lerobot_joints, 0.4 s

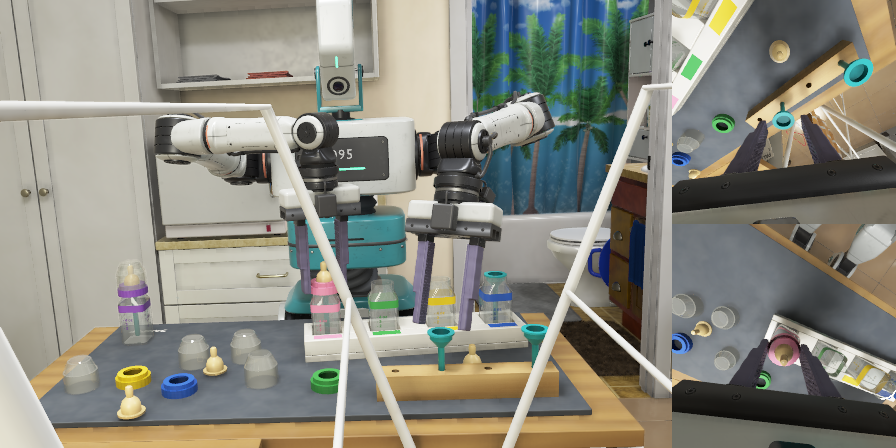R joints 104 14 -95 81 -76 90 -133, 482 -28 989, 0 0 -100, -35 94 0, 53. L joints 107 24 -111 63 108 -65 5, 663 150 982, 30 -17 -94, 51 86 0, 57. Torso joints 343. Base. Camera 1524 50 1285, -98 -5 -18, -4 100 -5
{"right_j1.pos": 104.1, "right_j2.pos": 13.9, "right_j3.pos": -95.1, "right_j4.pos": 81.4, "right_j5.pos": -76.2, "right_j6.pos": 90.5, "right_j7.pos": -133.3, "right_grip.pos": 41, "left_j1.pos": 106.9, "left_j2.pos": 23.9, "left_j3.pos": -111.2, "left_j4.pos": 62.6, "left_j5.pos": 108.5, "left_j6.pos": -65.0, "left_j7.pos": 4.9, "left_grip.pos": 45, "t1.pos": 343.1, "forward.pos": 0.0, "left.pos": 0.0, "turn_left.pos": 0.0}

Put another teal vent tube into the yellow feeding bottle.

{"right_j1.pos": 107.0, "right_j2.pos": 13.6, "right_j3.pos": -99.3, "right_j4.pos": 81.3, "right_j5.pos": -72.7, "right_j6.pos": 87.5, "right_j7.pos": -82.8, "right_grip.pos": 38, "left_j1.pos": 105.9, "left_j2.pos": 24.3, "left_j3.pos": -111.5, "left_j4.pos": 63.2, "left_j5.pos": 107.7, "left_j6.pos": -63.7, "left_j7.pos": 5.3, "left_grip.pos": 27, "t1.pos": 343.4, "forward.pos": 0.0, "left.pos": 0.0, "turn_left.pos": 0.0}
